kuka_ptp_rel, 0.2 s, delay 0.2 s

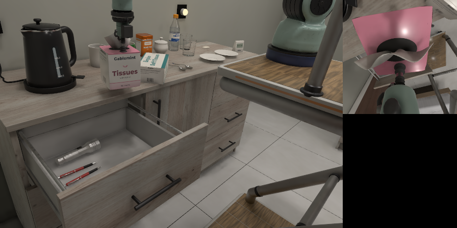R joints -54 44 2 97 -3 38 67, 641 379 389, 0 0 -100, -16 -99 0, 0. Camera -45 849 602, 61 -64 -47, -70 -71 7

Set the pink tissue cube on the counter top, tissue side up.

PTP_REL {A1 1.87, A2 3.90, A3 0.16, A4 -5.00, A5 -0.38, A6 1.29, A7 -0.53}
